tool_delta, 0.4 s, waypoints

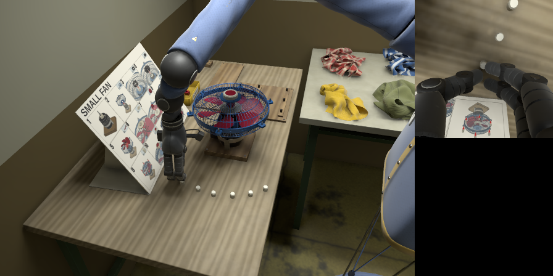R -120 742 769, 0 100 -3, -14 -3 -99, 1, tips 0 -12 172, 15 11 175, -15 11 175. Base. Camera 782, -3 62 78, 100 4 0

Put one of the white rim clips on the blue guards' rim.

R500500502500500500520t500491504i500510503m500510503 B500500500
